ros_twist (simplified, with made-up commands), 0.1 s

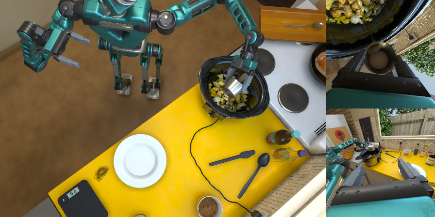R 319 -70 421, 20 97 -15, 98 -20 5, 94. L 295 579 252, 81 -15 -56, 51 65 56, 84. Camera 691 283 1258, -23 -1 -97, -14 99 2

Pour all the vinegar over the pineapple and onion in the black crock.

right_twist: {linear: {x: 0.000, y: 0.000, z: 0.000}, angular: {x: 0.00, y: 0.00, z: 0.00}}
right_gripper: {position: 0.094}
left_twist: {linear: {x: -0.015, y: 0.019, z: 0.007}, angular: {x: -0.38, y: -0.46, z: 0.21}}
left_gripper: {position: 0.074}
